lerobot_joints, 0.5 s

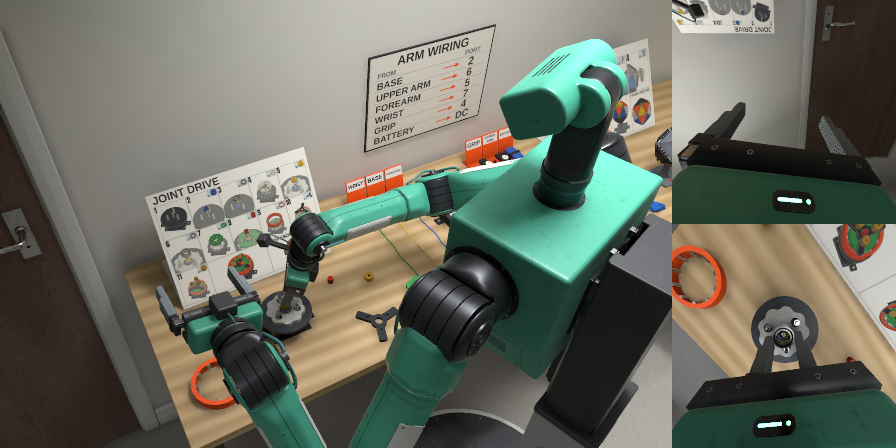R joints 54 -4 -75 86 -139 89 38, 511 200 916, 22 19 -96, 68 -74 1, 31. L joints -1 28 62 142 -100 78 -22, 402 470 1264, 97 -23 -7, 24 95 19, 110. Torso joints 721. Base. Camera -192 769 1996, 50 -52 -69, -72 -70 1
{"right_j1.pos": 53.9, "right_j2.pos": -4.2, "right_j3.pos": -75.1, "right_j4.pos": 86.4, "right_j5.pos": -138.9, "right_j6.pos": 89.0, "right_j7.pos": 37.7, "right_grip.pos": 28, "left_j1.pos": -0.8, "left_j2.pos": 28.2, "left_j3.pos": 61.7, "left_j4.pos": 141.6, "left_j5.pos": -99.8, "left_j6.pos": 78.0, "left_j7.pos": -21.6, "left_grip.pos": 100, "t1.pos": 720.8, "forward.pos": 0.0, "left.pos": 0.0, "turn_left.pos": 0.0}

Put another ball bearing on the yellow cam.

{"right_j1.pos": 53.8, "right_j2.pos": -4.4, "right_j3.pos": -75.2, "right_j4.pos": 85.8, "right_j5.pos": -139.1, "right_j6.pos": 88.4, "right_j7.pos": 37.6, "right_grip.pos": 19, "left_j1.pos": -0.8, "left_j2.pos": 28.2, "left_j3.pos": 61.7, "left_j4.pos": 141.5, "left_j5.pos": -99.8, "left_j6.pos": 78.0, "left_j7.pos": -21.7, "left_grip.pos": 100, "t1.pos": 720.8, "forward.pos": 0.0, "left.pos": -0.2, "turn_left.pos": 0.0}
